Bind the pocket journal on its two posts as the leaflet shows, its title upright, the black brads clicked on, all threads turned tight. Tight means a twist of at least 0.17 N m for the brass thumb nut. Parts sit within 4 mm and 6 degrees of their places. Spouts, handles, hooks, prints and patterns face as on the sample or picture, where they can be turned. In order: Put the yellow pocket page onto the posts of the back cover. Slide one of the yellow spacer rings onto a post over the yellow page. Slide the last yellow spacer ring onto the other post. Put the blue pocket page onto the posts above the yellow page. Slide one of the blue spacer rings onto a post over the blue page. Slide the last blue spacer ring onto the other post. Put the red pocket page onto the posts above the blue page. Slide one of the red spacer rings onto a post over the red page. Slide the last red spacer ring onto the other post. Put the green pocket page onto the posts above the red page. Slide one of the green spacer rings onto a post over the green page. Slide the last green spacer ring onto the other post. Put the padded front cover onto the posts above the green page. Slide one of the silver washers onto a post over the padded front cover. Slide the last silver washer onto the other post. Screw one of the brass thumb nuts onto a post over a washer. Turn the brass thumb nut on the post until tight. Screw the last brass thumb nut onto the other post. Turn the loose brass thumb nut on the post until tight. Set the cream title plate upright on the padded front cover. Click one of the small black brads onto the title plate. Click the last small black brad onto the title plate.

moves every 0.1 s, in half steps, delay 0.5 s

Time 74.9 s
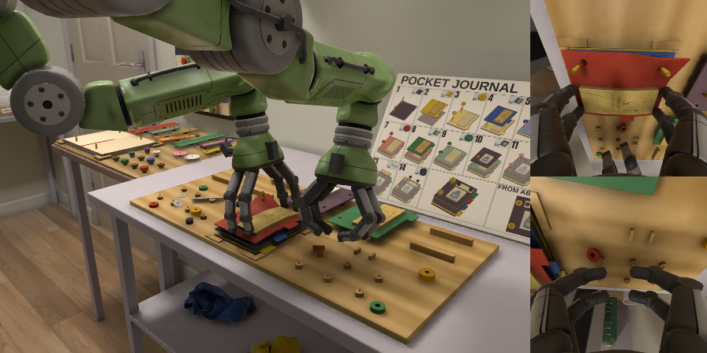C519 R528584406482594470585499448028t518478631i518522631m482521630r482478630e496501365 L502584432514598486570500571119t518568647i518433646m482437647r482564647e421527413

L489466506500496500500t500499500
L472464515500488500500
L455466526499480498500
L431478541499470498500
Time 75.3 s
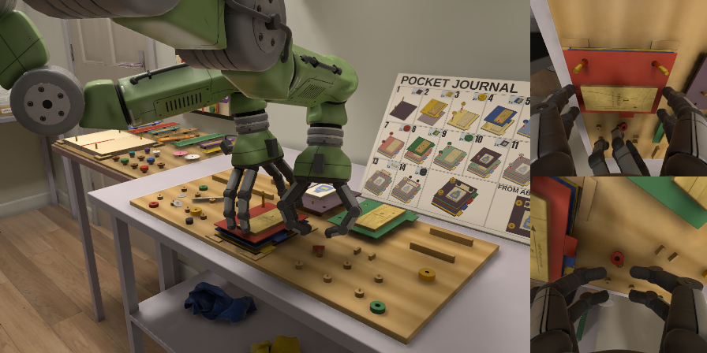C519 R523585411491594467596500473028t518478631i518522631m482521630r482478630e494501368 L502582432514598487570500571122t518570647i518432646m482431647r482568646e421526413

L415490553499462498500
L406500557500458500500
L403510561500456500500
R500498500 L405516560500456500500
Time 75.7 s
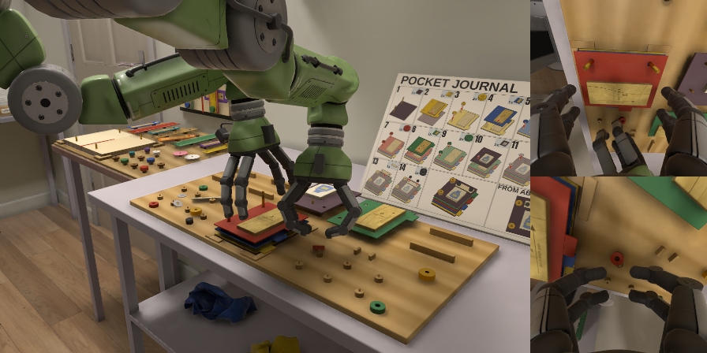C519 R523585411490594467596500473028t518478631i518522631m482521630r482478630e494501368 L500576434514598487567500574121t518568647i518432646m482432647r482568646e420526412

L405522560500456500500
L405526560500456500500
L406528557500456500500
L415526553502460499500
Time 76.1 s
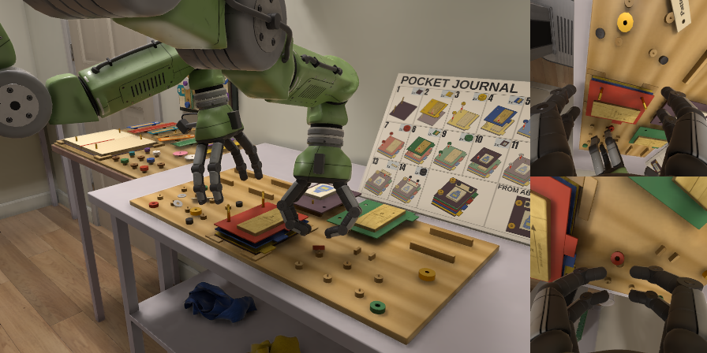C519 R523585411490594467596500472028t518478631i518522631m482521630r482478630e494501368 L483573444519598491546500589121t518568647i518432646m482432647r482568646e408526408

L424524545503466501500
L444520535503474501500
L463514524503482501500
L480508513501490502500
